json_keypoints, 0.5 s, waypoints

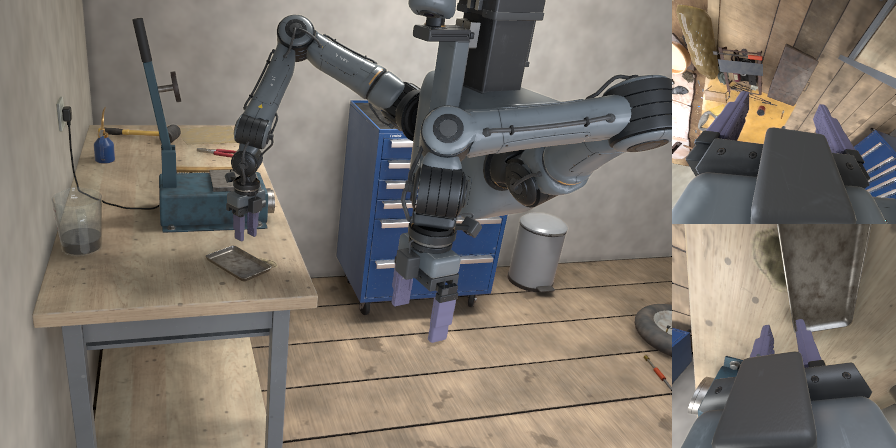R 425 -359 58, 0 0 -100, 93 36 0, 34. L 424 435 297, 0 0 -100, 0 -100 0, 94. Base. Camera 948 1107 837, -43 -79 -43, -89 44 8
{"right": {"points": [425.2, -359.3, 177.8, 400.2, -368.8, 57.8, 450.5, -349.1, 57.9]}, "left": {"points": [423.6, 434.7, 417.0, 423.6, 377.8, 297.0, 423.5, 491.8, 297.1]}, "base": [0.0, 0.0, 0.000]}

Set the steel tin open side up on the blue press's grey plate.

{"right": {"points": [425.9, -310.0, 153.1, 401.1, -318.8, 33.0, 451.4, -299.2, 33.3]}, "left": {"points": [423.4, 434.7, 417.3, 423.4, 377.7, 297.3, 423.4, 491.7, 297.3]}, "base": [-0.1, 0.0, 0.000]}
